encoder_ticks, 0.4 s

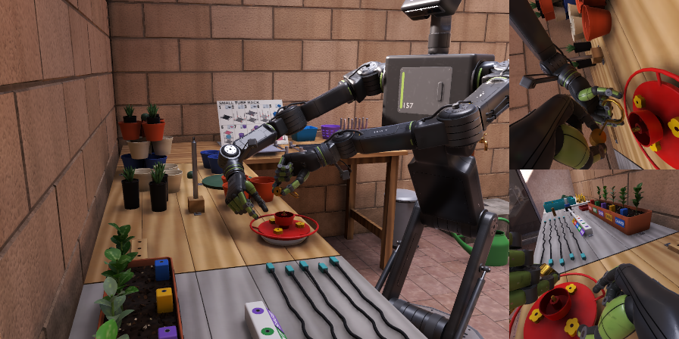R joints 57 35 -64 40 129 -59 -32, 593 -224 68, -26 66 -70, 93 38 1, 36, tips 15 12 124, 15 82 125, 6 44 75, -10 40 66, -22 40 59. L joints 73 2 -100 79 10 -39 10, 567 -170 138, 83 2 -56, -2 100 0, 9, tips 16 -29 124, 16 -63 125, 6 -45 63, -10 -41 57, -22 -41 52. Torso joints 431. Base. Camera 1415 611 469, -67 -70 -23, -72 69 0
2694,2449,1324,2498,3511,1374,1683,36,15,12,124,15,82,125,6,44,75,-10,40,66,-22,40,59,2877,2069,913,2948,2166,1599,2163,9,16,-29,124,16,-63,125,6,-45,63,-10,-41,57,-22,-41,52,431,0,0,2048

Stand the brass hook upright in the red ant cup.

2693,2449,1324,2499,3511,1374,1683,46,15,5,124,15,89,125,6,44,75,-10,40,66,-21,40,59,2852,2077,951,2951,2165,1592,2203,0,18,-50,117,19,-42,118,6,-45,63,-11,-42,56,-21,-41,51,431,0,0,2048
